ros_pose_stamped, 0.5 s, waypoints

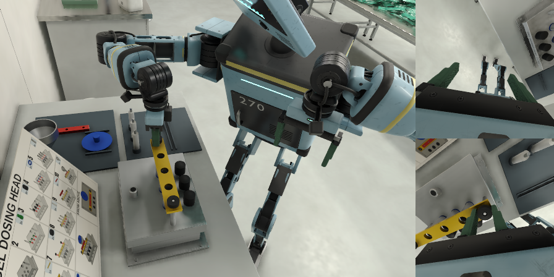R 409 -227 985, 0 0 -100, -84 -55 0, 30. L 361 175 1123, -1 0 -100, 0 -100 0, 110. Base. Camera 964 227 1612, -67 -34 -65, -52 85 8
right_pose: {position: {x: 0.4087, y: -0.2273, z: 0.9848}, orientation: {x: 0.879, y: -0.477, z: 0.000, w: 0.001}}
right_gripper: {position: 0.0305}
left_pose: {position: {x: 0.3608, y: 0.1748, z: 1.1227}, orientation: {x: -1.000, y: -0.001, z: 0.004, w: 0.001}}
left_gripper: {position: 0.1100}
base: {forward: 0.0000, left: 0.0000, turn_left: 0.000}

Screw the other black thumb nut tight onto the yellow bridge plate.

right_pose: {position: {x: 0.4107, y: -0.2254, z: 0.9849}, orientation: {x: 0.770, y: -0.638, z: -0.003, w: -0.005}}
right_gripper: {position: 0.0216}
left_pose: {position: {x: 0.3619, y: 0.1753, z: 1.1220}, orientation: {x: -1.000, y: -0.001, z: 0.000, w: 0.000}}
base: {forward: 0.0000, left: 0.0001, turn_left: 0.000}
